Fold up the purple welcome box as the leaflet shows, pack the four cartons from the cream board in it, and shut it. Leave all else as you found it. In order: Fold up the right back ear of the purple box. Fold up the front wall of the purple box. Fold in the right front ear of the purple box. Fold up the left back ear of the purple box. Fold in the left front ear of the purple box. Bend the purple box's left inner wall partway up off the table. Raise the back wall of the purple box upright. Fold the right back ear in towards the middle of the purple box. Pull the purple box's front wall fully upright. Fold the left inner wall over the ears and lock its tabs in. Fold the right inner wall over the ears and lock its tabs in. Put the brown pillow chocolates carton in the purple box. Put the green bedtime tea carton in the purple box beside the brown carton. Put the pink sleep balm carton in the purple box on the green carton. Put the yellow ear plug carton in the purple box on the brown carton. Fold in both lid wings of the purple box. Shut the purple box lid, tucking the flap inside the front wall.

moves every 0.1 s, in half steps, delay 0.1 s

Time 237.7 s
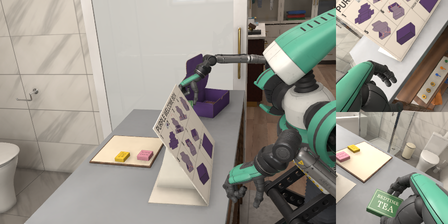C523 R518632600495593465400496505045t515515624i524575626m506575626r490542556l478542551e626599621 L540638420501600499579499439040t515481625i524426625m507426625r490460566l479461559e618640376

R566502594501490497500e549518482
R564500595502492499500e541520484
R563500595500492500500
R557500599
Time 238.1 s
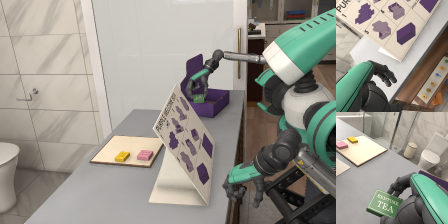C523 R532632620497593464400496499045t515515624i524575626m506575626r490542556l478542551e636603617 L540638420501600499579499439040t515481625i524426625m507426625r490460566l479461559e618640376

R549504600499496498500
R539518593
R529536577
R517560547502500499500t500512499i499493499m501494499
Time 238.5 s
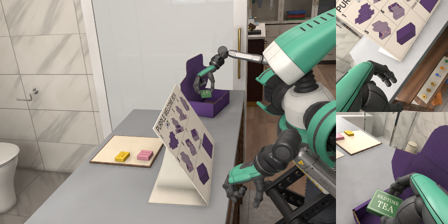C523 R539636637497593464400496498045t515515624i524575626m506575626r490542556l478542551e636606617 L540638420501600499579499439040t515481625i524426625m507426625r490460566l479461559e618640376

R506578517
R501584502
R500580500
R500560500
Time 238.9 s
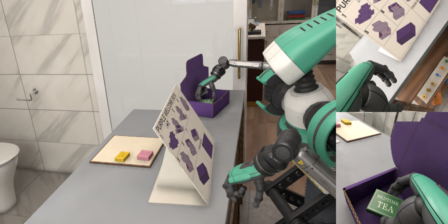C523 R540655639498593464400497498045t514515625i524575626m507575626r490542556l478542551e637609617 L540638420501600499579499439040t515481625i524426625m507426625r490460566l479461559e618640376

R500538500
R500516500
R500504500
hold
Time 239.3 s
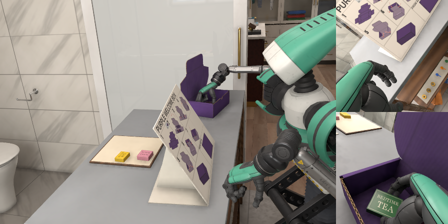C523 R540659639498593465400497498045t514515625i524575626m507575626r490542556l478542551e637610617 L540638420501600499579499439040t515481625i524426625m507426625r490460566l479461559e618640376

hold
Rt501507499i500497499m500497499
Rt499500500i500499500m500499500
R500498500t500499500i500501500m500501500
Rt500499500i500502500m500502500
Rt500499500i500503500m500503500
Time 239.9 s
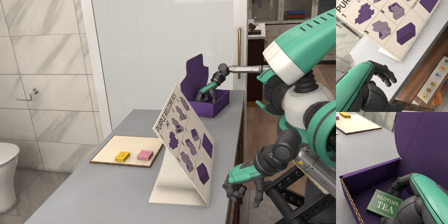C523 R540658639498593465400497498049t514513625i524576626m507576626r490542556l478542551e637610617 L540638420501600499579499439040t515481625i524426625m507426625r490460566l479461559e618640376

Rt500498500i500503500m500503500
Rt500493500i500509500m500509500r500499502l501498502
Rt501493500i500510500m500510500r500498506l500499503
Rl501498505
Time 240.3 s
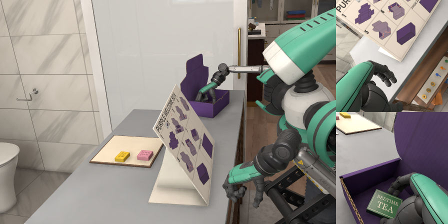C523 R540658639498593465400497498062t514507625i524585626m507585626r490541559l478541553e637610617 L540638420501600499579499439040t515481625i524426625m507426625r490460566l479461559e618640376

Rl500499503
Rm499501500r500500502
Rr500500502l500500502
R500494500r500500502
R500484500t500501500r500500502
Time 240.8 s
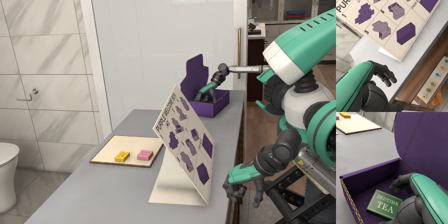C523 R540658639498593465400497498068t515505625i524588625m506588626r490540563l478540557e637610617 L540638420501600499579499439040t515481625i524426625m507426625r490460566l479461559e618640376

R502464499r500500502l500500502
R502436499
R499416498
R498408494
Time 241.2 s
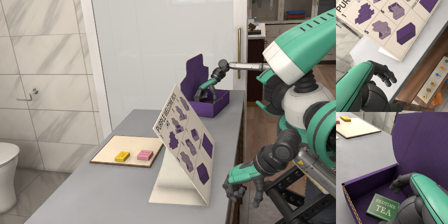C523 R540648639498594465400497498067t515506625i524588625m506588626r490540566l478540559e637607617 L540638420501600499579499439040t515481625i524426625m507426625r490460566l479461559e618640376

R491422471500494500500l501499501
R476448434500488500500
R467472406500484500500
R463486394502482499500
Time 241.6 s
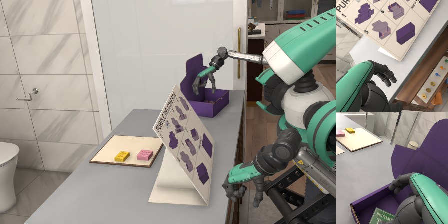C523 R537635630500594465400497492067t515506625i524588625m506588626r490540566l479539560e635605617 L540638420501600499579499439040t515481625i524426625m507426625r490460566l479461559e618640376

R461492393503480501500
R457496394501478502500
R446500400501474502500e447508524
R434502408503468501500
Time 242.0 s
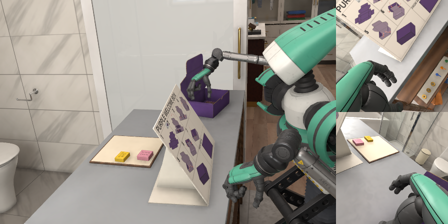C523 R528633608504594467403497477067t515506625i524588625m506588626r490540566l479539560e628604621 L540638420501600499579499439040t515481625i524426625m507426625r490460566l479461559e618640376

R423502420503464501500
R419506432503462501500
R419506440503460503500
R420506442503460503500
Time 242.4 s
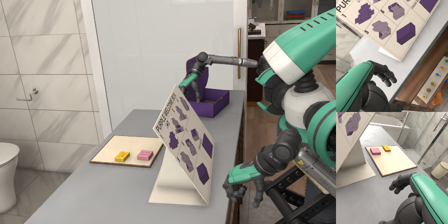C523 R510634590513595472414497449067t515506625i524588625m506588626r490540566l479539560e604605626 L540638420501600499579499439040t515481625i524426625m507426625r490460566l479461559e618640376

R420508442503462503500
R417510439503462503500
R417514432503462503500
R417518426503462501500
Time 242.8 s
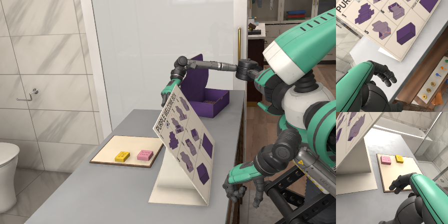C523 R493636578519596479432497426067t515506625i524588625m506588626r490540566l479539560e578609622 L540638420501600499579499439040t515481625i524426625m507426625r490460566l479461559e618640376

R418520422504464501500
R420524417505468503500e387508432
R425526413503470503500e399504423
R431526411503470503500e406504413
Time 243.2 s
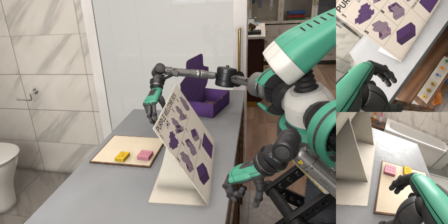C523 R478641563522596486450499413067t515506625i524588625m506588626r490540566l479539560e553611608 L540638420501600499579499439040t515481625i524426625m507426625r490460566l479461559e618640376

R440524406503474501500e420502408
R454520397503480501500
R471514392501486502500
R488506390501492502500
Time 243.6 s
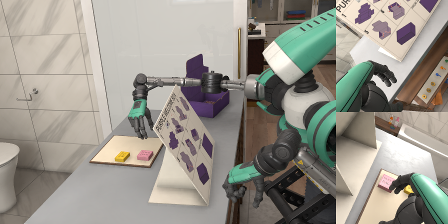C523 R465646540524597492467500405067t515506625i524588625m506588626r490540566l479539560e538612589 L540638420501600499579499439040t515481625i524426625m507426625r490460566l479461559e618640376

R499514406
R502532434
R502536466499500503500
R501520489
